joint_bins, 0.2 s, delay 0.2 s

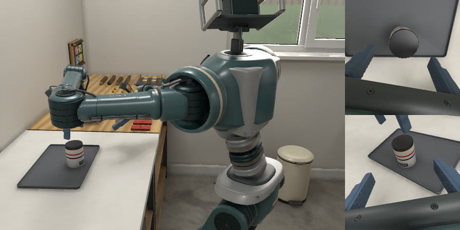R joints 56 23 -68 93 -95 35 -28, 495 111 132, 20 89 -40, 98 -22 -1, 98. L joints 89 50 -87 97 -98 87 70, 517 255 148, 16 2 -99, 40 -92 5, 90. Torso joints 428. Base. Camera -408 942 633, 54 -76 -36, -81 -59 1

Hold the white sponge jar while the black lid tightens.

126 128 128 126 129 127 124 228 123 143 134 159 109 124 145 219 133 128 128 128
